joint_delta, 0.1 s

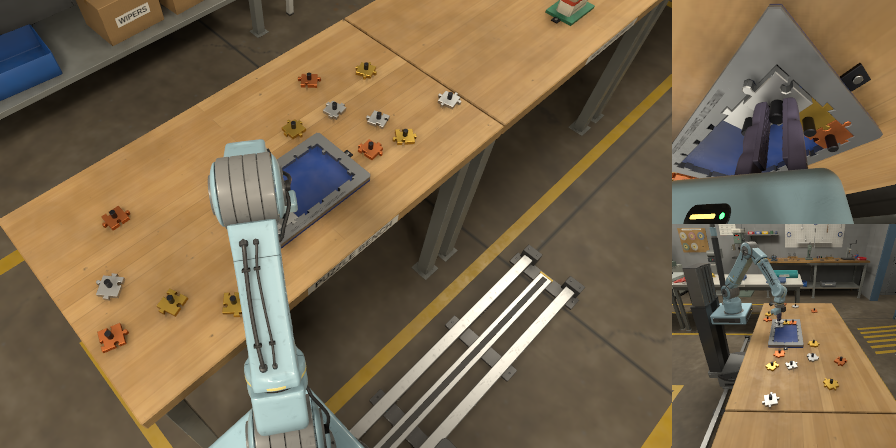R joints 34 36 0 106 -11 44 -12, 471 -277 47, -1 0 -100, 55 84 0, 13. Torso joints 503. Base. Camera -115 69 1060, 39 -38 -84, -69 -72 1

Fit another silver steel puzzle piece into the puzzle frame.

R500505500502502492503487
